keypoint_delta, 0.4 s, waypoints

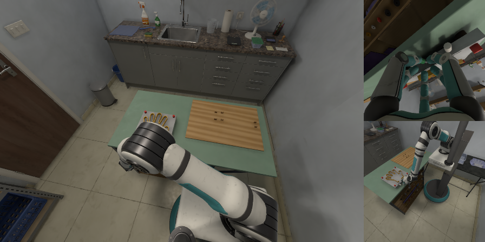R -227 831 382, 13 73 67, 13 -68 72, 28, tips 0 -22 146, 21 -7 146, 13 18 146, -13 18 146, -21 -7 147. Base. Head 12 54. Camera 1699, 0 81 58, 100 0 0

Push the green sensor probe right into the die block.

R503499517500504497501497503t500500500i500500500m500500500r500500500l500500500
